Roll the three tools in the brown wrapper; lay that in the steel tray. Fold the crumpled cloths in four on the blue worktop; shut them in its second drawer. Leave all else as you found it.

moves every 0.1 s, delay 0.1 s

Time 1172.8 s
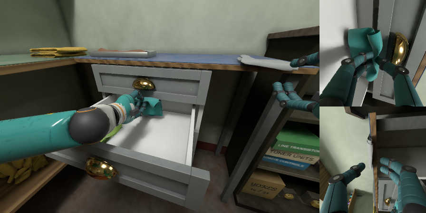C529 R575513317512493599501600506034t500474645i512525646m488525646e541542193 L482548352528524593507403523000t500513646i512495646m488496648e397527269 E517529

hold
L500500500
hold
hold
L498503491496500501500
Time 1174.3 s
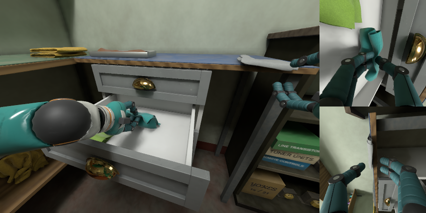C529 R575513317512493599501600506034t500474645i512525646m488525646e541542193 L477555336525553581516415551000t500513646i512495646m488496648e391522268 E517529

L497504490491500503500
L497504491491500503500
L497504491491500503500
L497504491490500503500
L497504492491499502500
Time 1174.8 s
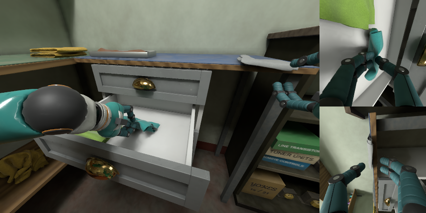C529 R575513317512493599501600506034t500474645i512525646m488525646e541542193 L475558329522569569521428566000t500512646i512495646m488496648e390520272 E517529

L499502495495500501500
L500501498498500501500
hold
hold
L500501499498500500500
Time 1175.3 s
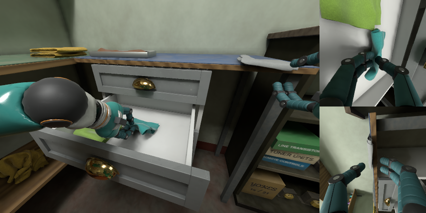C529 R575513317512493599501600506034t500474645i512525646m488525646e541542193 L475559328520572566521431569000t500512646i512495646m488496648e390520273 E517529

L499502497496500501500
L498502495493500502500
L498503494490500503500
L498504494489500503500
L498505494489500504500
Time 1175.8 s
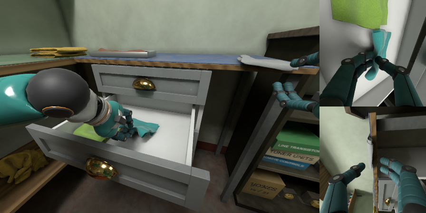C529 R575513317512493599501600506034t500474645i512525646m488525646e541542193 L474561325517582555524442578000t500512646i512495646m488496648e391518277 E517529

L498505494489500504500
L499505495489500503500
L499504496492500502500
L499503497494500502500
hold
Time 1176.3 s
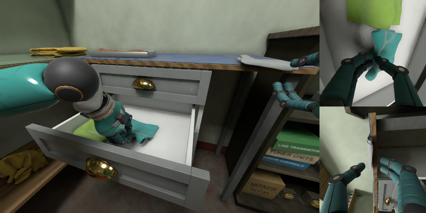C529 R575513317512493599501600506034t500474645i512525646m488525646e541542193 L473563322513590541527457586000t500512646i512495646m488496648e393518281 E517529

hold
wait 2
L500501500499500500500t500486493i500509495m500512493
L500501500498500501500t500495496i500499498m500501496
L500500501498500501500t500506499i500488500m500488498
L500499501498500501500t500510500i500485500m500485499
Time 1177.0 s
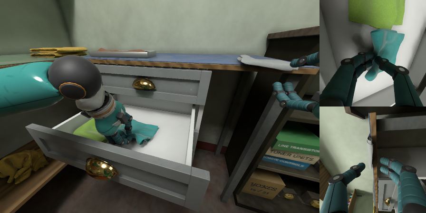C529 R575513317512493599501600506034t500474645i512525646m488525646e541542193 L473564322512591539527460587000t500512645i512494646m488494647e394518282 E517529

L500498500497500501500t500512501i500485501m500484500
L500496500496500501500t500506501i500492501m500491501
L499494499494500501500i500497500m500497500
L499491499494500502500
L500486499494500502500
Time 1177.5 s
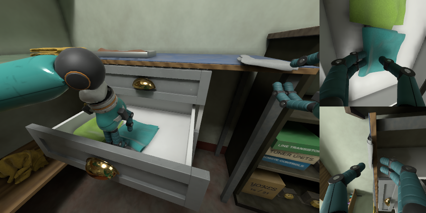C529 R575513317512493599501600506034t500474645i512525646m488525646e541542193 L473562322510594532528466590027t500523645i512479647m488478647e395517285 E517529

L500483499495500502500
L500479500499500500500
L500475502503500499500
L501472504508500498500e499496504
L502473505511500497500
